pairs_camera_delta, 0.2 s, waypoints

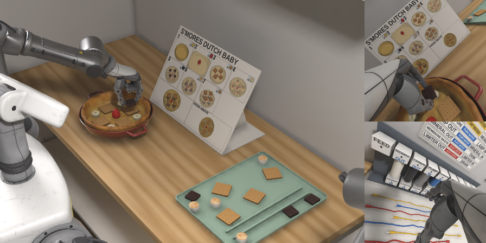R 448 271 1224, 1 82 57, 97 -15 19, 104, tips 9 -10 133, 25 112 135, 7 113 135, -11 113 131. L -178 -74 1972, 2 82 57, -91 25 -34, 17, tips 15 -27 134, 17 -74 135, 7 -47 76, -11 -44 68. Base. Camera 1163, -1 -82 -57

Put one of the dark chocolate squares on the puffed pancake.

R: position x=+0 y=+0 z=+0 rotation rx=+0.1 ry=+0.0 rz=+0.0 | L: position x=-41 y=-16 z=+31 rotation rx=+0.3 ry=-6.2 rz=-4.3 grip=-15 thumb thumb_x=-1 thumb_y=-3 thumb_z=-1 index index_x=+0 index_y=+2 index_z=+0 middle middle_x=+0 middle_y=+0 middle_z=+1 ring ring_x=+0 ring_y=+0 ring_z=+0 | base forward=+0 left=+0 turn_left=+0.0
